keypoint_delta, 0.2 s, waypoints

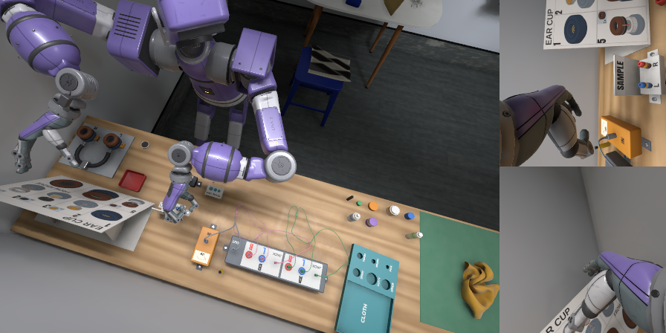R -489 574 228, 7 63 -78, -98 -12 -18, 96, tips 15 -12 123, 21 106 124, 4 106 125, -13 107 122. L -169 783 140, 45 73 -51, 77 -3 63, 17, tips 17 -24 106, 17 -70 108, 6 -43 74, -10 -41 66. Base. Camera 961, 4 92 38, 100 -5 0

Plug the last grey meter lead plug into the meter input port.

R500500500 L502495499492505500498505506t500499500i500499500m500500500r500500499
